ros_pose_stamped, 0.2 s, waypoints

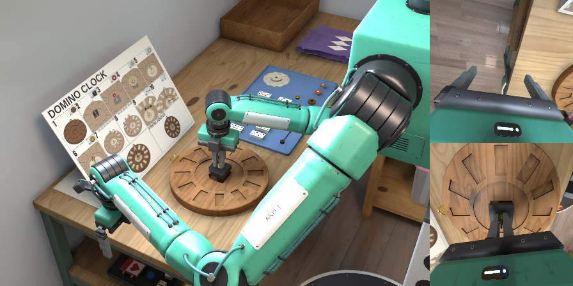R 523 7 72, 0 0 -100, -98 -17 0, 8. L 575 402 121, 0 0 -100, 0 -100 0, 110. Base. Camera -80 1058 1155, 39 -66 -64, -87 -49 -2
right_pose: {position: {x: 0.5234, y: 0.0067, z: 0.0724}, orientation: {x: -0.766, y: 0.642, z: 0.001, w: 0.000}}
right_gripper: {position: 0.0083}
left_pose: {position: {x: 0.5745, y: 0.4016, z: 0.1215}, orientation: {x: 1.000, y: 0.000, z: -0.001, w: 0.001}}
left_gripper: {position: 0.1100}
base: {forward: 0.0000, left: 0.0000, turn_left: 0.000}

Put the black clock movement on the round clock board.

right_pose: {position: {x: 0.5233, y: 0.0076, z: 0.0665}, orientation: {x: -0.765, y: 0.644, z: 0.001, w: 0.000}}
right_gripper: {position: 0.0000}
left_pose: {position: {x: 0.5745, y: 0.4017, z: 0.1214}, orientation: {x: 1.000, y: 0.000, z: -0.001, w: 0.001}}
base: {forward: 0.0000, left: 0.0002, turn_left: 0.000}
